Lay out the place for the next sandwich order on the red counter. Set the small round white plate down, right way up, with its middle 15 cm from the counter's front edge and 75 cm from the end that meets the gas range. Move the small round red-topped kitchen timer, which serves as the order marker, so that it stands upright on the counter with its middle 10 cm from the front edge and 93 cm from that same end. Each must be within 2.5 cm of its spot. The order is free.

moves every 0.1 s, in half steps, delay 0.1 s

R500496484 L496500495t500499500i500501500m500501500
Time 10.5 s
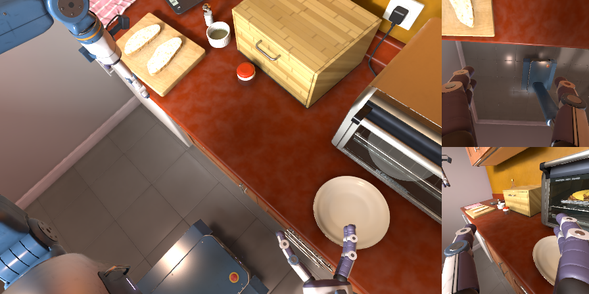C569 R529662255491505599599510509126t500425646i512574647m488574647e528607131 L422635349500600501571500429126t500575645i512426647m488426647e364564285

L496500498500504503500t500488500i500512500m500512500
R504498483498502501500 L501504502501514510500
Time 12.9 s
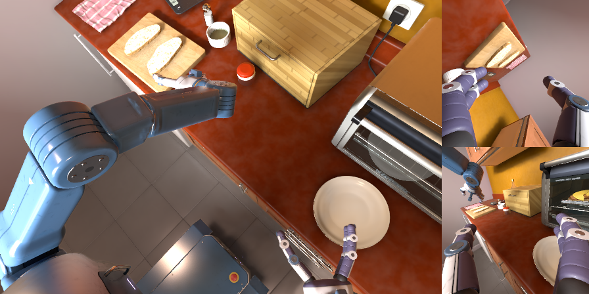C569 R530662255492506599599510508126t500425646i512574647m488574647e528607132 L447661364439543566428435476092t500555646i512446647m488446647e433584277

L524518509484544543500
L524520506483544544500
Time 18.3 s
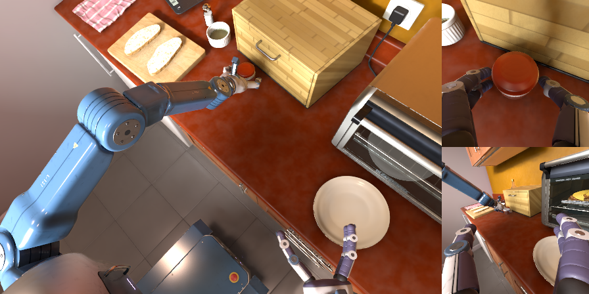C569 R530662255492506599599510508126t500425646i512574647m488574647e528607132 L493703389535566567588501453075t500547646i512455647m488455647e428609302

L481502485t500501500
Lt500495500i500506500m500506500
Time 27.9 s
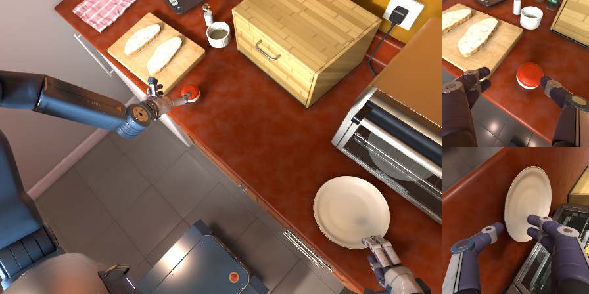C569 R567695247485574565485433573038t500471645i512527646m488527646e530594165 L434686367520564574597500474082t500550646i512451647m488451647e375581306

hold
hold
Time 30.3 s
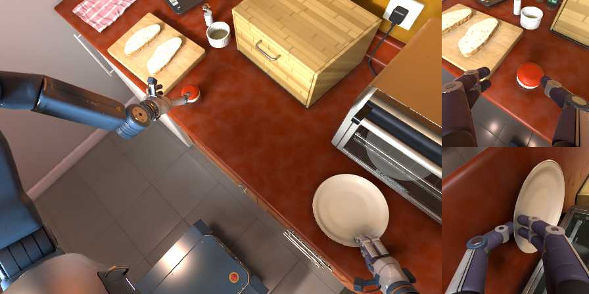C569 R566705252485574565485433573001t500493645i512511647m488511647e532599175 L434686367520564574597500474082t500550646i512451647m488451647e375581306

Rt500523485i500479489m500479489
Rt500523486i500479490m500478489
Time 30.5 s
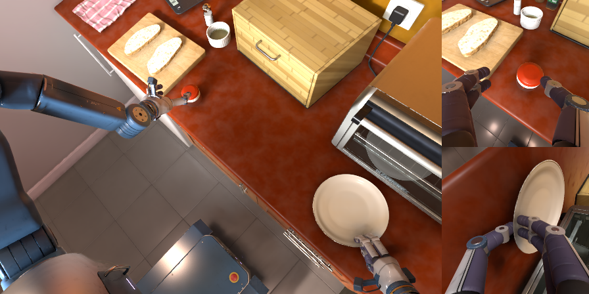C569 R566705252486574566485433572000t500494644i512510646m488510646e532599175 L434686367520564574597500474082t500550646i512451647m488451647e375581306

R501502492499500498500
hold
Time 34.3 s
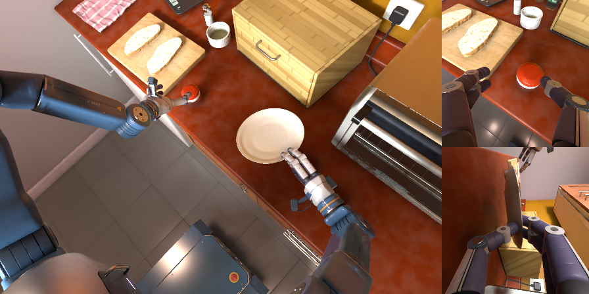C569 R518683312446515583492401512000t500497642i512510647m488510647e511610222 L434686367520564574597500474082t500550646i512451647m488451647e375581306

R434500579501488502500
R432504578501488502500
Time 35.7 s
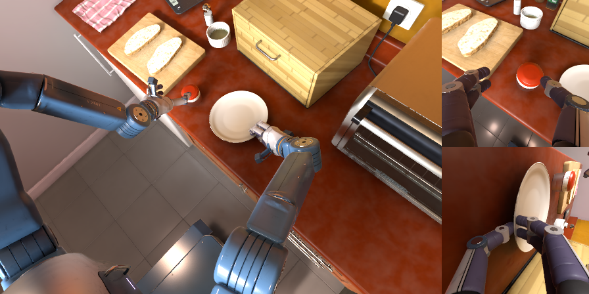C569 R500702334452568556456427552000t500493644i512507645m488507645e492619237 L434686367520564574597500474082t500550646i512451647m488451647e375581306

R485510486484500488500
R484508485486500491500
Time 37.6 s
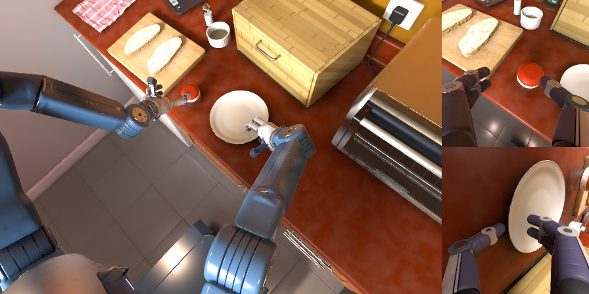C569 R500703335460578548450438560036t500475641i512527647m488527647e489619239 L434685367520564574597500474082t500550646i512451647m488451647e375581306

R498512470t500480504
R502510466t500480505
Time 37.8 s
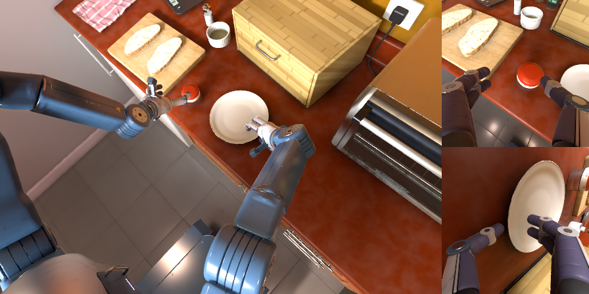C569 R501703334460578548450438560038t500472642i512527647m488528647e489618239 L434685367520564574597500474082t500550646i512451647m488451647e375581306

R505510463
R507504462498498501500t500482504
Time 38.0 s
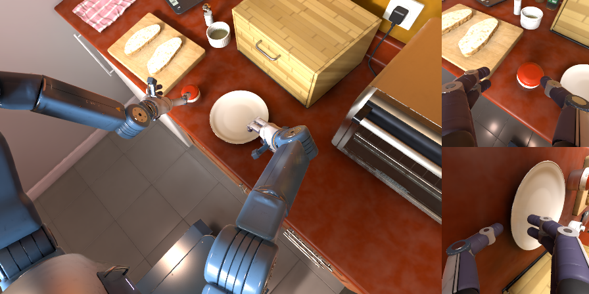C569 R502702332460578548450438560040t500470643i512527647m488528647e490616238 L434685367520564574597500474082t500550646i512451647m488451647e375581306

R508496464t500482504
R509478465t500484503
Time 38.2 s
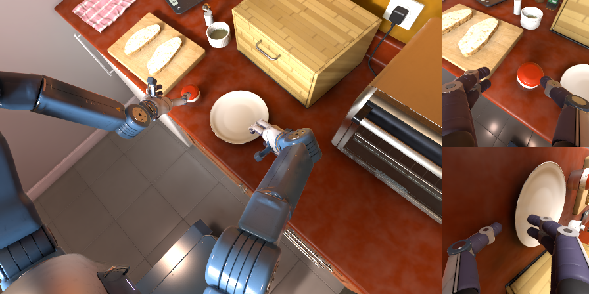C569 R504701331460578548449438560042t500468644i512527647m488528647e490615238 L434685367520564574597500474082t500550646i512451647m488451647e375581306

R511458464t500488502
R511436464t500498501
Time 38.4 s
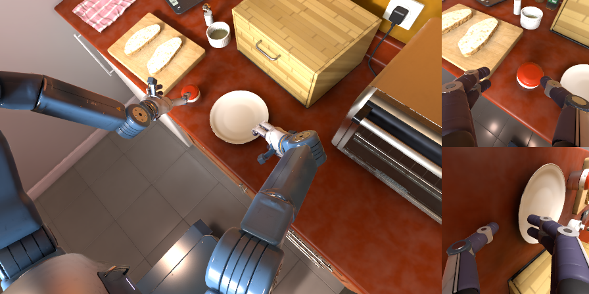C569 R506698327460579547449438560054t500456647i512527647m488528647e491609235 L434686367520564574597500474082t500550646i512451647m488451647e375581306

R511418467501500502500t500512499
R508408469t500515498
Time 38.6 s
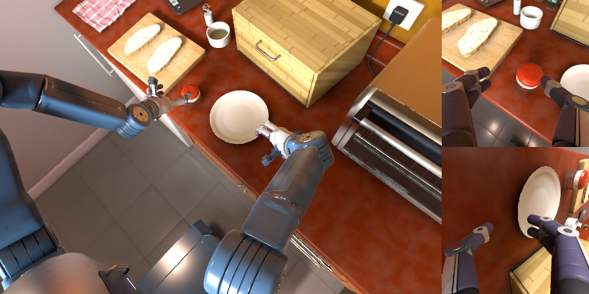C569 R509691325460578547450438560055t500455648i512527647m488528647e490602233 L435686367520564574597500474082t500550646i512451647m488451647e375581306

R506406473t500513498
R506420479
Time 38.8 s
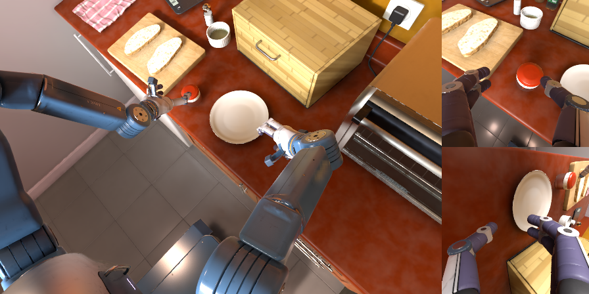C569 R510683322460578548450438560046t500464647i512527647m488528647e490598231 L434685367520564574597500474082t500550646i512451647m488451647e375581306

R504436486
R498464491
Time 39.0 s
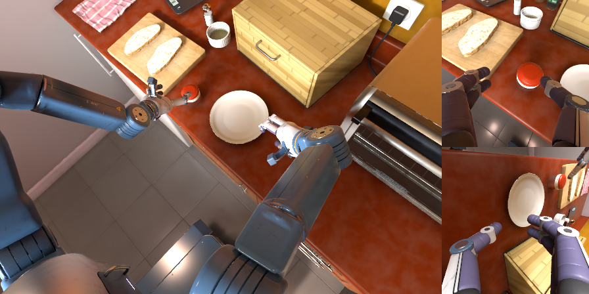C569 R511674320460578548450438560041t500469646i512527647m488528647e489593229 L434685367520564574597500474082t500550646i512451647m488451647e375581306

hold
hold
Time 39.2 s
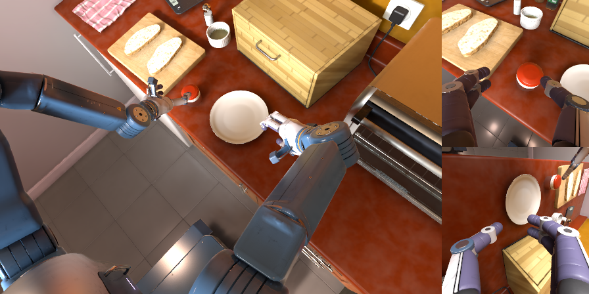C569 R512670320460578548450438560040t500470646i512527647m488528647e489591228 L434686367520564574597500474082t500550646i512451647m488451647e375581306

R493498495
hold
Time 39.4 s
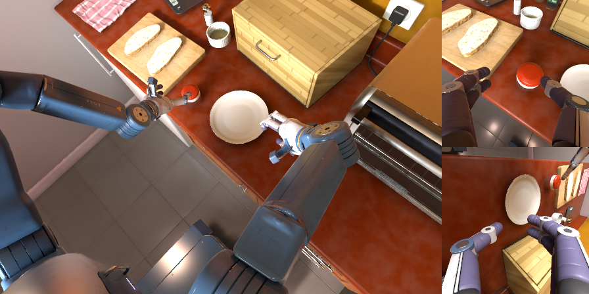C569 R512670320460578547450438560040t500470646i512527647m488528647e489591228 L434686367520564574597500474082t500550646i512451647m488451647e375581306

hold
hold
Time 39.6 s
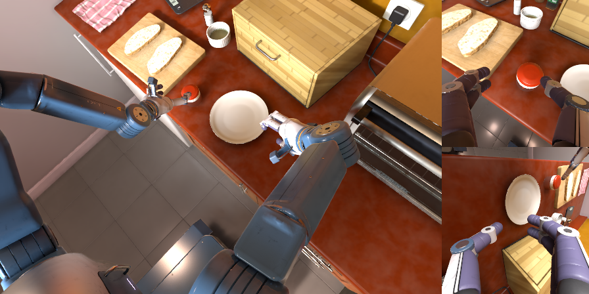C569 R512670320460578547450438560040t500470646i512527647m488528647e489591228 L434686367520564574597500474082t500550646i512451647m488451647e375581306

hold
hold
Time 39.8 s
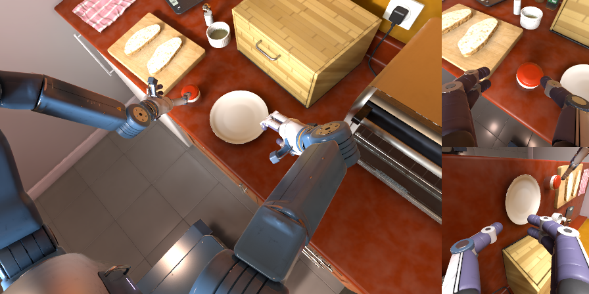C569 R512670320460578547450438560040t500470646i512527647m488528647e489591228 L434686367520564574597500474082t500550646i512451647m488451647e375581306

hold
hold
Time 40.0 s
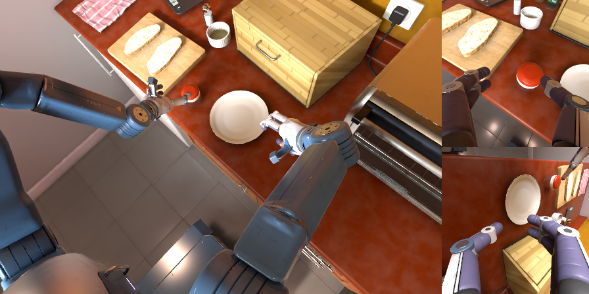C569 R512670320460578547450438560040t500470646i512527647m488528647e489591228 L434686367520564574597500474082t500550646i512451647m488451647e375581306

done
